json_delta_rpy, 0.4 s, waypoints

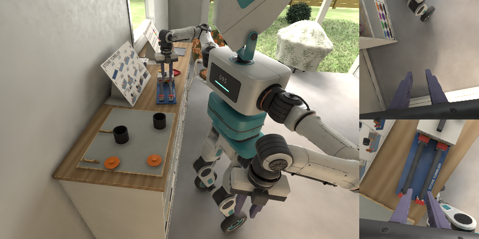R 218 -444 145, -1 0 -100, -99 16 1, 33. L 340 430 178, 0 0 -100, -82 58 0, 32. Base. Camera 640 590 750, -34 -69 -64, -90 43 2

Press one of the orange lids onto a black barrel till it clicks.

{"right": {"position": {"x": 71.1, "y": 125.3, "z": -5.3}, "rotation": {"roll": 0.2, "pitch": -0.5, "yaw": 21.6}}, "left": {"position": {"x": 0.2, "y": -0.2, "z": 0.1}}}
